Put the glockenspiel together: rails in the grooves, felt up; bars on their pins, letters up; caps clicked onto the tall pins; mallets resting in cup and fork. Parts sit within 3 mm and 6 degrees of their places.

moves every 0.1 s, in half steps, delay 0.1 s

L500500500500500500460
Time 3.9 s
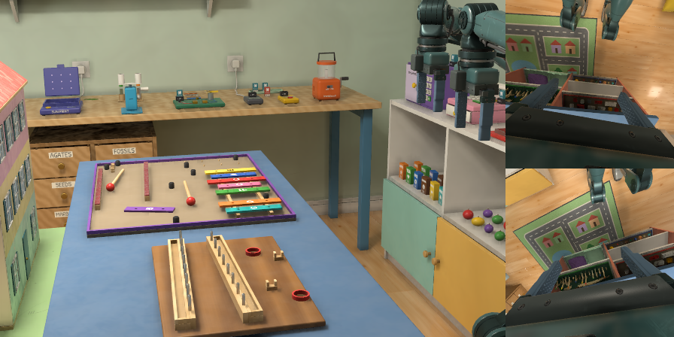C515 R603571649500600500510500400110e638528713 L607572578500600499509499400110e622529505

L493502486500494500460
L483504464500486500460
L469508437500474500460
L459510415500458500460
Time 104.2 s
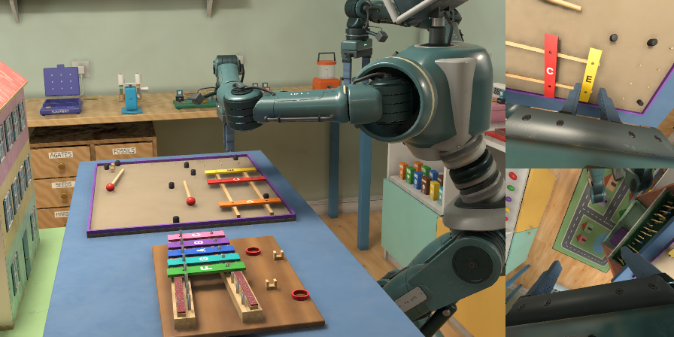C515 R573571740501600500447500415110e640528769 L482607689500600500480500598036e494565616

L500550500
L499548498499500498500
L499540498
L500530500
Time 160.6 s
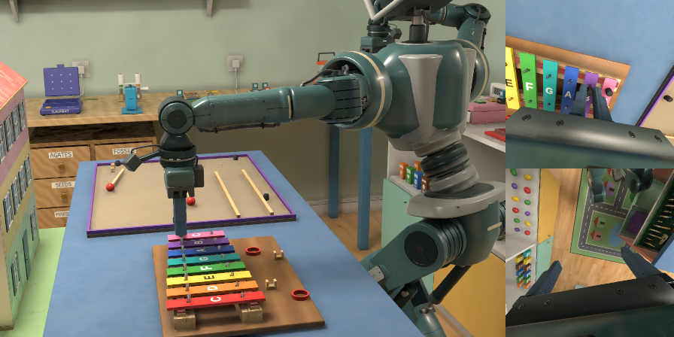C515 R592571769501600500426500433110e665528779 L465609543500600499481501598013e539551561

L500508500
L500508500
L500508500e497508499
L500508500e497508499
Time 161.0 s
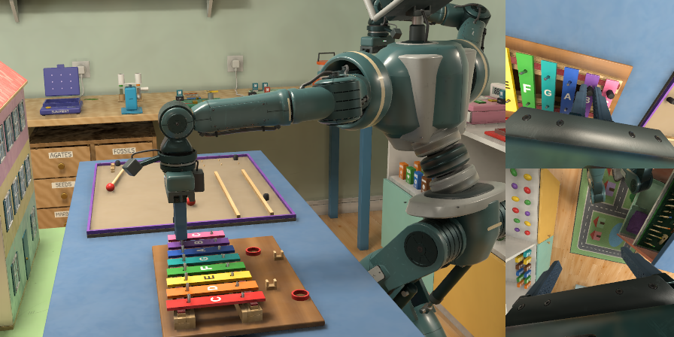C515 R592571769501600500426500433110e665528779 L465611543500600499481501598013e538551561

L500506500e497508499
L500506500
hold
hold
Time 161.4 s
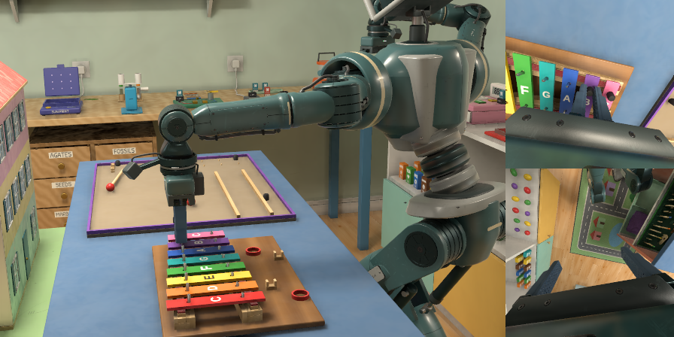C515 R592571769501600500426500433110e665528779 L465613543500600499481501598013e538553561

hold
L500502500499500498510
hold
hold
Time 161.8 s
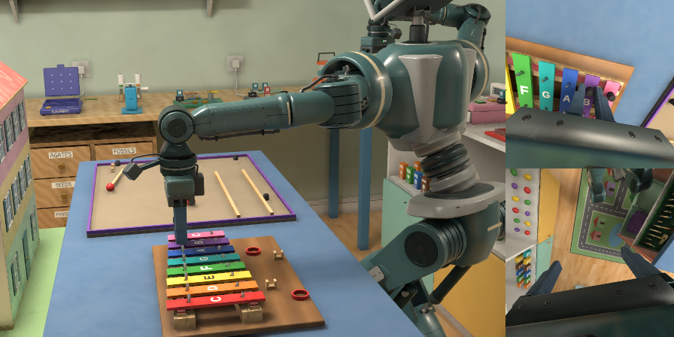C515 R592571769501600500426500433110e665528779 L465613543501600499481501598022e538553561

hold
L500486500
L499462503
L498448526
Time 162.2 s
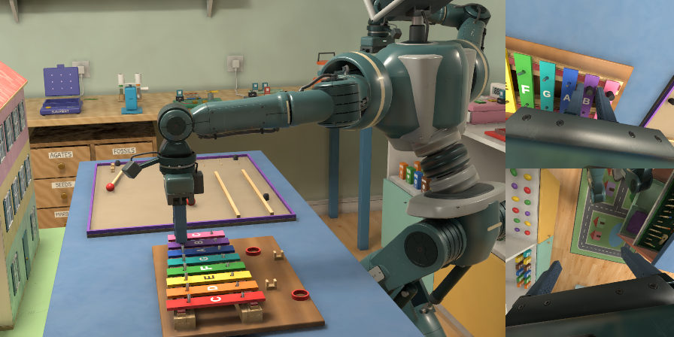C515 R592571769501600500426500433110e665528779 L465611543501600499481501598023e538552561

L495448565
L492460598
L489480618e494494502
L489494627e486502503
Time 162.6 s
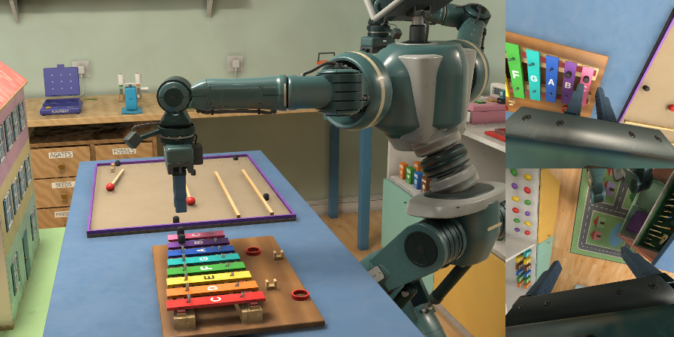C515 R592571769501600500426500433110e665528779 L464601562501600498481502598023e539547561

L487498627e472504505
L487500627
L488500629
L488500629
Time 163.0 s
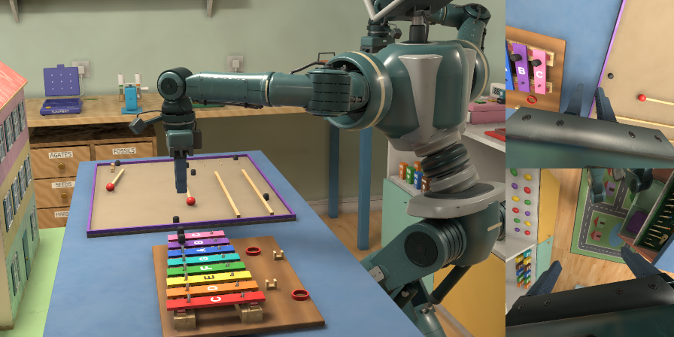C515 R592571769501600500426500433110e665528779 L461601589501600498481502598023e531547563

L488500629e436508522
L490500629e429518527
L489498627
L487498627
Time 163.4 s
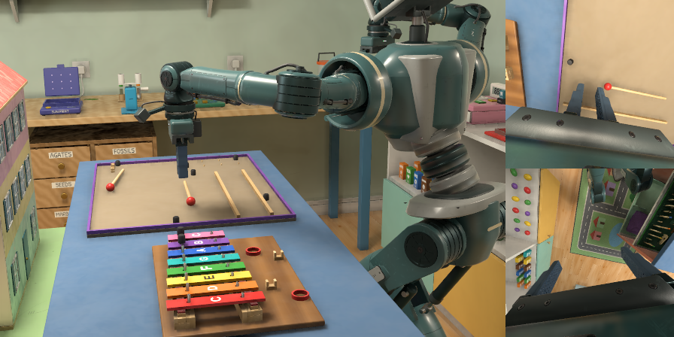C515 R592571769500600500426500433110e665528779 L458601617500600498481502598023e516550569

L489502627502500499500
L489500627
L487500627
L488500629
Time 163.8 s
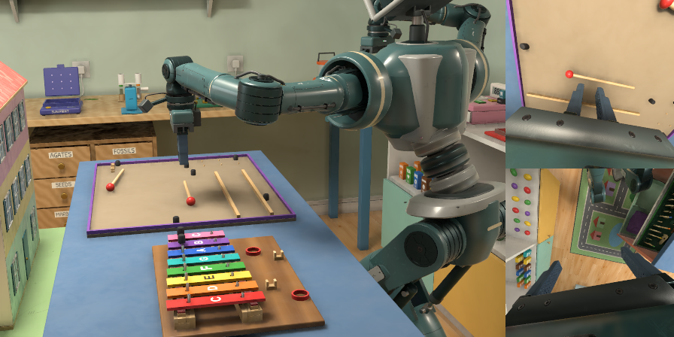C515 R592571769501600500426500433110e665528779 L456601644500600499481501598023e497556583

L489500627
L489500627
L490500629e443528609
L490500629e452516616
